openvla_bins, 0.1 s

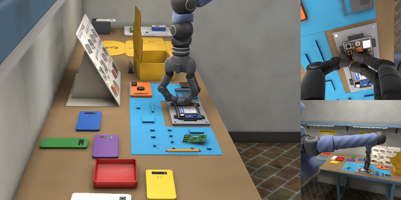R 100 10 1778, -2 95 32, 97 10 -21, 0, tips 0 -13 158, 15 13 161, -15 8 159. Base. Camera 622, 3 -94 -33

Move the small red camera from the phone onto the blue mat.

128 126 127 128 128 128 1 128 128 128 128 128 128 128 128 128 128 128 128
